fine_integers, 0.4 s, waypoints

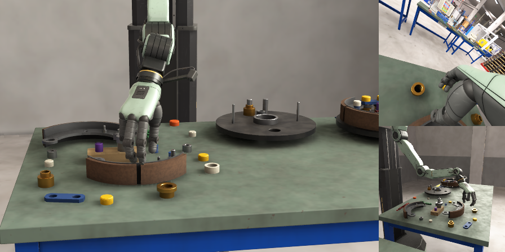R 799 30 918, -1 -1 -100, 95 -33 -1, 62, tips 19 16 149, 31 97 150, 8 96 150, -14 48 80. Base. Camera 2167 188 1349, -97 -4 -26, -4 100 0
79868,3006,91777,-25551,-18221,213,6178,1940,1575,14903,3116,9681,15009,786,9646,14990,-1353,4823,7979,0,0,0

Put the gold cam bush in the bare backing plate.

84130,8278,88039,-24048,-20240,56,6163,1954,1604,14902,3115,9697,15010,784,9651,14986,-1352,4822,7989,-12,0,-2
